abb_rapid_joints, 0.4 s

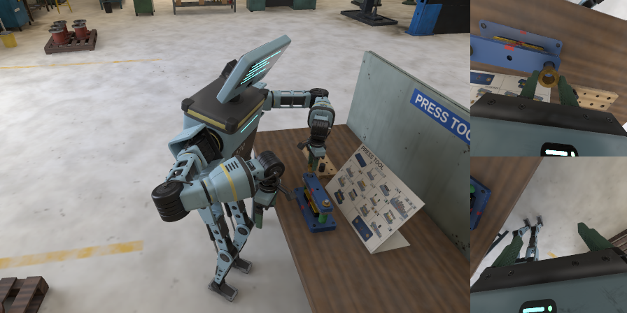R joints 130 73 -101 121 107 -100 49, 345 -350 314, 0 1 -100, 0 -100 -1, 110. L joints 99 36 -87 115 91 -93 -63, 386 126 203, 0 0 -100, -60 80 0, 39. Torso joints 507. Base. Camera 582 -1029 1087, -37 71 -60, 89 46 0
T_ROB_R: MoveAbsJ [130.5,72.6,-101.5,121.4,106.9,-99.9,49.4], vmax, fine, tool0;
T_ROB_R: g_MoveTo 110.0;
T_ROB_L: MoveAbsJ [99.2,35.8,-86.9,115.2,90.6,-92.7,-63.4], vmax, fine, tool0;
T_ROB_L: g_MoveTo 38.6;
Set_torso [507.2];
Set_base [0.0,0.0,0.0];

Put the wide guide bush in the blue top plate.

T_ROB_L: MoveAbsJ [98.7,36.2,-87.2,116.0,89.6,-92.3,-63.6], vmax, fine, tool0;
T_ROB_L: g_MoveTo 28.8;
Set_base [0.1,-0.1,0.0];
